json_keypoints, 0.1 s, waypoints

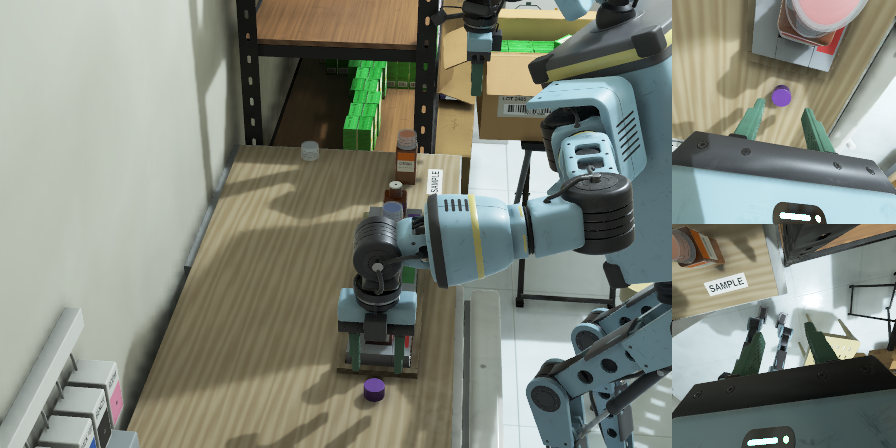R 398 -4 180, -1 0 -100, 50 -86 0, 56. L 137 733 78, -1 0 -100, -87 -50 1, 52. Base. Camera -514 1706 1102, 50 -67 -55, -80 -59 -1
{"right": {"points": [398.7, -3.8, 300.1, 379.0, 28.9, 180.1, 417.2, -37.0, 180.0]}, "left": {"points": [139.1, 732.8, 198.2, 106.3, 715.3, 78.5, 168.7, 751.1, 77.8]}, "base": [0.0, 0.0, 0.000]}

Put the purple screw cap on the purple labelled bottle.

{"right": {"points": [397.5, -3.9, 300.7, 378.2, 28.6, 180.6, 416.5, -37.2, 180.8]}, "left": {"points": [142.5, 736.0, 163.2, 111.3, 719.5, 43.4, 171.7, 752.8, 42.9]}, "base": [0.4, 0.4, 0.000]}
